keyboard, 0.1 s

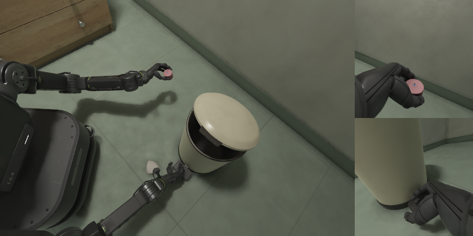R 62 867 150, 8 62 78, 98 8 -16, 30, tips 13 18 104, 17 61 105, 3 61 105, -9 59 101, -18 61 91. L 14 698 569, 92 39 -1, -12 25 -96, 36, tips 12 -14 104, 18 -62 106, 3 -63 105, -11 -61 102, -23 -58 92. Camera 925, 7 90 42, 100 -8 0

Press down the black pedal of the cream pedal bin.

R> f2 ring 0 2 1 little -1 0 0 L> d8 r19 s12 i1 e2 l2 x15 thumb 2 0 0
